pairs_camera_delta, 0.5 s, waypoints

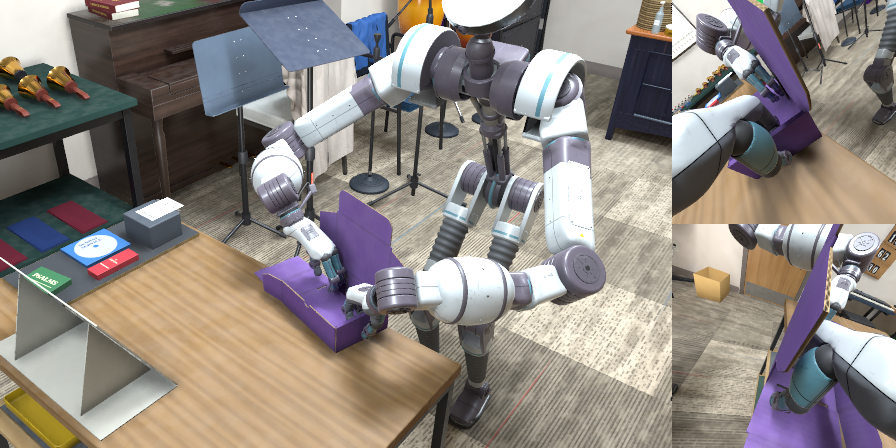R -25 136 1707, 16 81 57, 59 39 -71, 58, tips 21 18 153, 30 97 154, 6 97 155. L 64 249 1539, -7 81 58, 52 52 -67, 3, tips 22 -49 151, 30 -73 153, 6 -72 152. Base. Camera 1841, 2 -85 -52

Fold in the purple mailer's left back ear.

R: position x=-42 y=-23 z=-21 rotation rx=-5.3 ry=-2.0 rz=+7.9 grip=+1 thumb thumb_x=+0 thumb_y=+1 thumb_z=+0 index index_x=+1 index_y=+1 index_z=+0 middle middle_x=+0 middle_y=+1 middle_z=+0 | L: position x=+0 y=+12 z=+7 rotation rx=+0.0 ry=+0.1 rz=-0.5 grip=-3 thumb thumb_x=+1 thumb_y=-19 thumb_z=-8 index index_x=+0 index_y=+14 index_z=-5 middle middle_x=+0 middle_y=+6 middle_z=-2
